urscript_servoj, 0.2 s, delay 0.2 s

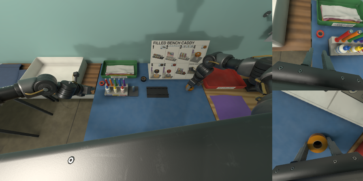R joints 68 55 -98 73 -62 -5 82, 491 -505 14, -1 0 -100, 44 -90 0, 56. L joints 69 52 -98 115 -37 -40 112, 533 250 106, 53 -21 -82, -35 -94 1, 28. Torso joints 802. Camera 117 -10 702, 51 -7 -86, -14 -99 0
servoj([1.1858, 0.9554, -1.7057, 1.2715, -1.0842, -0.0834, 1.4227]) # right
rq_move(124) # right
servoj([1.2114, 0.8990, -1.7189, 2.0095, -0.6500, -0.7030, 1.9497]) # left
rq_move(191) # left
set_torso([0.802])

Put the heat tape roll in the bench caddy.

servoj([1.1903, 0.9582, -1.7035, 1.2764, -1.0907, -0.0839, 1.4245]) # right
rq_move(147) # right
